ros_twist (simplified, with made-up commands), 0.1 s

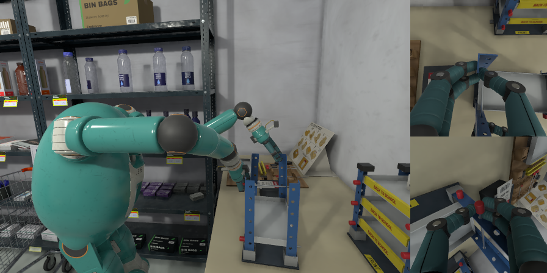R 567 -19 142, 40 49 -78, 26 75 61, 6, tips 0 -11 145, 12 13 147, -12 11 146. L 697 -35 256, 58 -16 -80, -28 -96 0, 0, tips 0 5 145, 12 -7 146, -12 -4 145. Base. Camera 362 -884 539, 5 98 -21, 100 -6 -3

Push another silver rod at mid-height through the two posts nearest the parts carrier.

right_twist: {linear: {x: -0.013, y: -0.001, z: 0.002}, angular: {x: 0.00, y: 0.00, z: 0.00}}
right_gripper: {position: 0.007}
right_thumb: {thumb_x: 0.000, thumb_y: 0.000, thumb_z: 0.000}
right_index: {index_x: 0.000, index_y: 0.021, index_z: 0.001}
right_middle: {middle_x: 0.000, middle_y: 0.030, middle_z: 0.000}
left_twist: {linear: {x: 0.000, y: 0.000, z: 0.000}, angular: {x: 0.00, y: 0.00, z: 0.00}}
left_gripper: {position: 0.000}
left_thumb: {thumb_x: 0.000, thumb_y: 0.000, thumb_z: 0.000}
left_index: {index_x: 0.000, index_y: 0.000, index_z: 0.000}
left_middle: {middle_x: 0.000, middle_y: 0.000, middle_z: 0.000}
cmd_vel: {linear: {x: 0.000, y: 0.000}, angular: {z: 0.00}}
